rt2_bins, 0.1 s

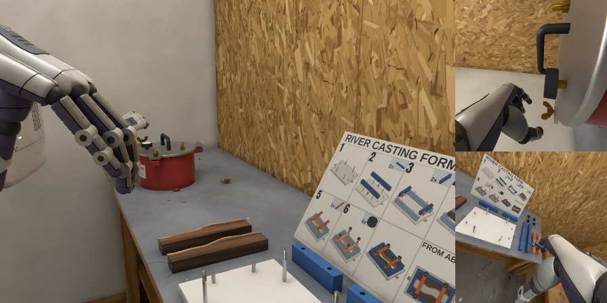R 343 -481 348, 0 0 -100, 100 0 0, 96, tips 15 -12 123, 21 106 124, 4 106 125, -13 107 122, -28 104 102. L 280 623 183, -8 89 -45, -80 -33 -51, 35, tips 15 -12 125, 15 -81 125, 6 -43 74, -10 -41 66, -21 -39 60. Camera 457 -822 450, 11 96 -24, 99 -12 -2

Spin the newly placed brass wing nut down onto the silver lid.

0 128 128 128 128 128 128 0 128 128 128 128 128 128 128 128 128 128 128 128 128 128 128 127 136 130 123 124 138 162 128 128 128 128 128 128 128 128 128 128 128 128 128 128 128
